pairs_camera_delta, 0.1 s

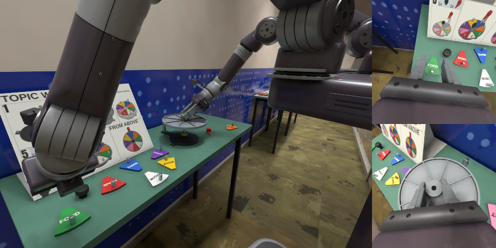R -7 -42 844, -75 66 3, -24 -32 91, 38. L -265 122 371, -55 50 67, 66 -23 71, 40. Base. Camera 361, 3 -95 -32

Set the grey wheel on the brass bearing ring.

R: position x=+0 y=+3 z=+1 rotation rx=+0.0 ry=+0.0 rz=+0.1 grip=-38 | L: position x=+0 y=+0 z=+0 | base forward=+0 left=+0 turn_left=+0.0
